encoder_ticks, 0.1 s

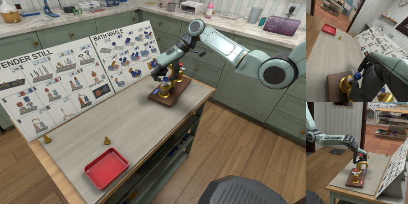R joints 9 23 78 35 -83 -64, 667 36 112, 3 3 -100, 56 83 4, 22, tips 22 28 129, 22 85 130, 8 52 90, -14 48 80. Torso joints 691. Base. Camera 264 590 561, 49 -58 -65, -74 -67 4
2151,2308,2941,2449,1098,1325,22,22,28,129,22,85,130,8,52,90,-14,48,80,691,0,0,2048

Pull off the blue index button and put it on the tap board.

2150,2307,2945,2449,1096,1328,17,22,32,129,23,82,130,8,52,90,-13,49,80,691,0,0,2048
